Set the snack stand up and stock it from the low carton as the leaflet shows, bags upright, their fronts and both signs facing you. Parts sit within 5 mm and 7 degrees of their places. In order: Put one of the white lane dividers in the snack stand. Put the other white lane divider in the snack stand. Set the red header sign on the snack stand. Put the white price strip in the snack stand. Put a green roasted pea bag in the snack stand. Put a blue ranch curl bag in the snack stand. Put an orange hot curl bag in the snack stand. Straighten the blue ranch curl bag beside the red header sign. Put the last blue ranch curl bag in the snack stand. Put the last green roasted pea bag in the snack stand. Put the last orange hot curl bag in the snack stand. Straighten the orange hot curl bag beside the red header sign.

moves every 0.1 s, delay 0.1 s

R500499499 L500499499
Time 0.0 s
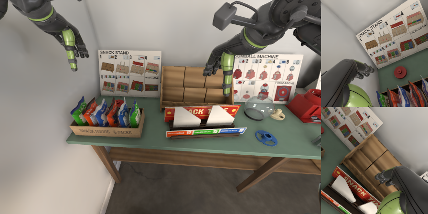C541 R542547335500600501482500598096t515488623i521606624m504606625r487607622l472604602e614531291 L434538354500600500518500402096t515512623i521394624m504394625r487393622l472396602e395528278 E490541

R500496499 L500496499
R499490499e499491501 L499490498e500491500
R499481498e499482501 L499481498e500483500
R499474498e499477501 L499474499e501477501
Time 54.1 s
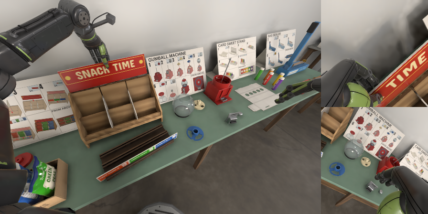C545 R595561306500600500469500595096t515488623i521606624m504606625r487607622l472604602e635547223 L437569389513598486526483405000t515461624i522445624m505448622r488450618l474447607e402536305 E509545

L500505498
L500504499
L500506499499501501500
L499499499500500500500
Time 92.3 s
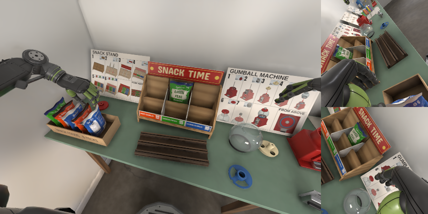C545 R595560306500600500469500595096t515488623i521606624m504606625r487607622l472604602e636547224 L418596348515599499403515517037t515479625i521427625m504427625r487427622l473425610e380551283 E509545

L487511496499508501500
L494509498499505501500
L498505499499503501500
hold
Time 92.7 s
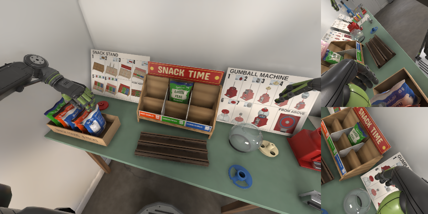C545 R595560306500600500469500595096t515488623i521606624m504606625r487607622l472604602e636547224 L414599348514599497404514525037t515479625i521427625m504427625r487427622l473425610e381552285 E509545

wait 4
L501499499
hold
hold
hold
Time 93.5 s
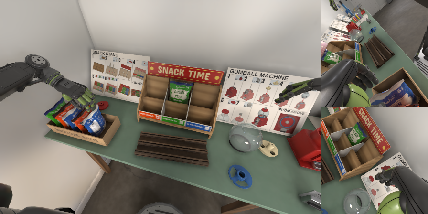C545 R595560306500600500469500595096t515488623i521606624m504606625r487607622l472604602e636547224 L414600348513599496404514525037t515479625i521427625m504427625r487427622l473425610e381552286 E509545

L501503497
L502508496
L504516496
L505523496
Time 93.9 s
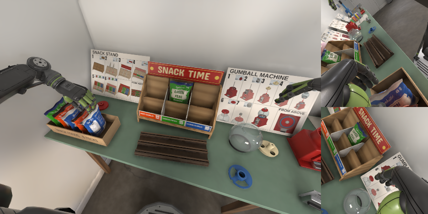C545 R595560306500600500469500595096t515488623i521606624m504606625r487607622l472604602e636547224 L415604347513599496404514525037t515479625i521427625m504427625r487427622l473425610e381554285 E509545

L504526496e500504500
L503525497
L503517498
L502510499
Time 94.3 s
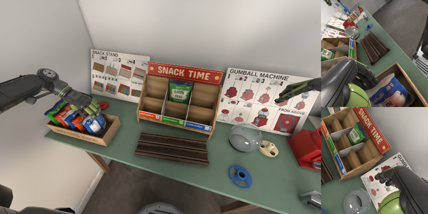C545 R595561306500600500469500595096t515488623i521606624m504606625r487607622l472604602e636547224 L417614346513599496404514526037t515479625i521427625m504427625r487427622l473425610e381555285 E509545

L501503499
hold
hold
hold
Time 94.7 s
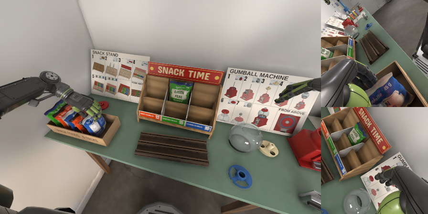C545 R595561306500600500469500595096t515488623i521606624m504606625r487607622l472604602e636547224 L417615346513599496404514525037t515479625i521427625m504427625r487427622l473425610e381556285 E509545

Lt501492500i500507500m500507500r500507500l500507500
Lt502482500i501507501m500508502r499508501l499513500
Lt502482500i501507501r499508501l500512500
L500499499t501486499i501507500m500509500r500509500
Li500508500m500511498r501509499
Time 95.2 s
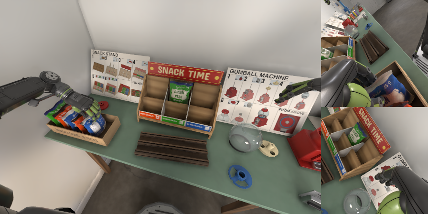C545 R595561306500600500469500595096t515488623i521606624m504606625r487607622l472604602e636547224 L417615346513599496404514525016t517465625i522434626m504434627r487435623l473437610e381556285 E509545

Li500509499m500511497
Li499510498m501510497
Li499510498
Li499508498
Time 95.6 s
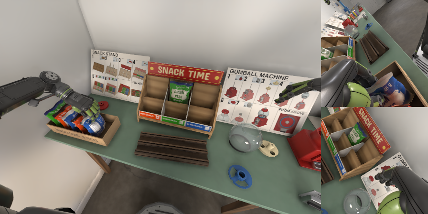C545 R595561306500600500469500595096t515488623i521606624m504606625r487607622l472604602e636547224 L417615346513599496404514525006t516465625i521442626m504444625r487442622l473438610e381556285 E509545

hold
Lm500503499
hold
hold
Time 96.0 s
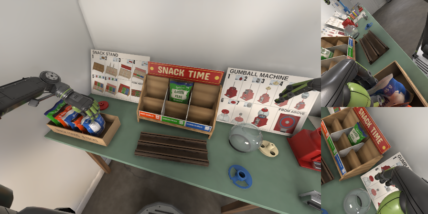C545 R595561306500600500469500595096t515488623i521606624m504606625r487607622l472604602e636547224 L417615346513599496404514526005t516465625i521444625m504445625r488442622l473438610e381556285 E509545

L500495499
L500490499
L500483499
L500476499
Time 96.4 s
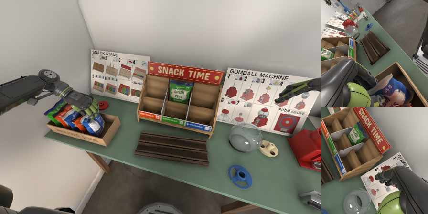C545 R595561306500600500469500595096t515488623i521606624m504606625r487607622l472604602e636547224 L417612346513599496404514525005t516465626i521444625m504445625r488442622l473438610e381555285 E509545

L500468498501499500500
L501460498501496500500
L504457499500493500500
L508457500500490499500e496489492
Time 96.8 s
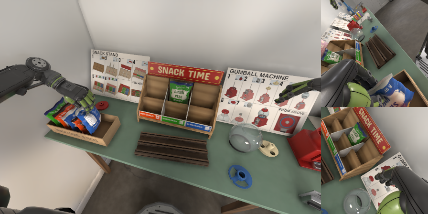C545 R595561306500600500469500595096t515488623i521606624m504606625r487607622l472604602e636547224 L418596346513599498403514520005t516465625i521444625m504446625r488442621l473438610e379552282 E509545

L517461501500487499500e496489492
L525467502500484500500
L535475504499483500500
L544481505500483500500
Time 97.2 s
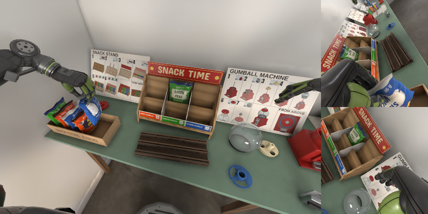C545 R595561306500600500469500595096t515488623i521606624m504606625r487607622l472604602e636547224 L428582347514599500401514498005t517465625i521444625m504446625r488442621l473438610e378548279 E509545

L551487506500482500500
L554489506500482499500
L554490506500482499500e508490512
L554490507501482499500
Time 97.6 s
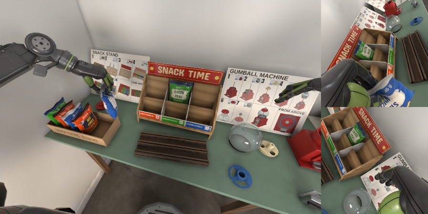C545 R595561306500600500469500595096t515488623i521606624m504606625r487607622l472604602e635547224 L447578350514599503404514475005t517465626i521444625m504446625r488442621l473438610e379547281 E509545

L554490507501482500500
L555491506500482500500
L555490506501482499500e524479525
L555490507501482499500
